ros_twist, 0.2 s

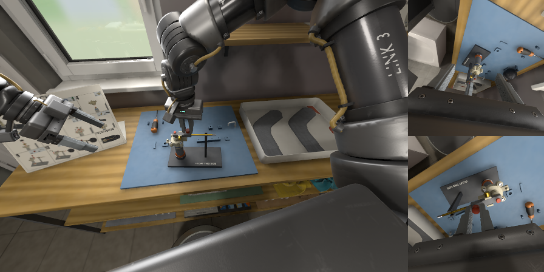R 472 -58 1035, 3 0 -100, 39 92 1, 16. L 461 211 1100, 0 -56 -83, 100 0 0, 87. Base. Head -16 50. Camera 125 -21 1400, 62 -18 -76, -28 -96 0

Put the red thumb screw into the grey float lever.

right_twist: {linear: {x: 0.001, y: 0.002, z: -0.017}, angular: {x: 0.00, y: 0.00, z: 0.00}}
right_gripper: {position: 0.013}
left_twist: {linear: {x: 0.000, y: 0.000, z: 0.000}, angular: {x: 0.00, y: 0.00, z: 0.00}}
left_gripper: {position: 0.087}
cmd_vel: {linear: {x: 0.000, y: 0.000}, angular: {z: 0.00}}
head: {pan: 0.00, tilt: 0.00}
